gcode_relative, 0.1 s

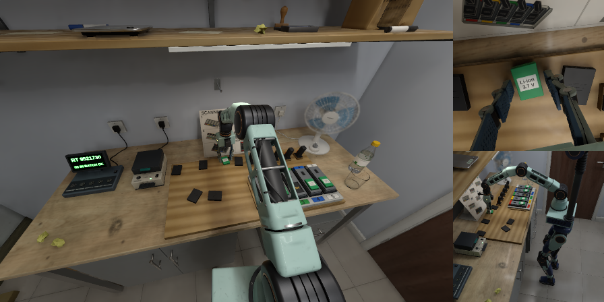R 664 100 53, 0 0 -100, 28 -96 0, 56. Base. Camera 4 130 703, 74 -4 -67, -5 -100 0

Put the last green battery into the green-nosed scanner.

G91 G1 X0.0 Y0.0 Z-0.4 A0.0 B-0.2 C0.0 S29.8
